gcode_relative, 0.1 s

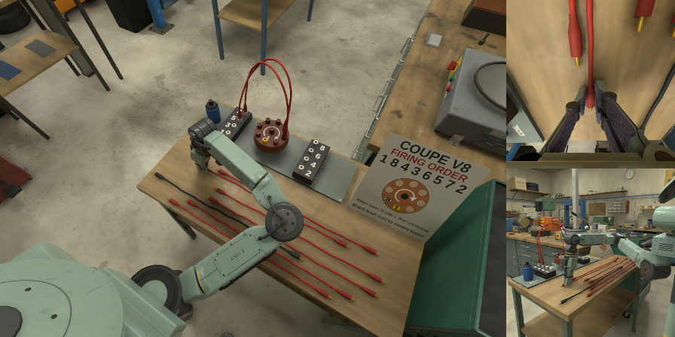R 640 222 22, -1 21 -98, -100 -1 0, 14. Base. Camera 320 -214 851, 42 27 -86, 53 -85 -1

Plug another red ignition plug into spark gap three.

G91 G1 X-0.1 Y0.0 Z5.3 A0.0 B0.0 C0.0 S0.0
